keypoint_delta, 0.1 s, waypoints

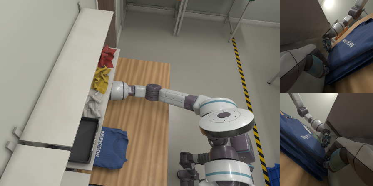R -303 1343 673, -30 78 -54, -2 -58 -82, 0, tips 21 50 152, 30 69 155, 6 66 152. L -326 1342 436, -21 83 52, -4 52 -85, 0, tips 21 -53 151, 31 -72 155, 6 -65 152. Base. Camera 2194, 5 81 58, 100 -7 0

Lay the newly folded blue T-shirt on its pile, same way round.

R480504504500500500500500500t503519493i499483493m500497498 L479501504498502496498502496t502494498i499511496m500499501 B500500500
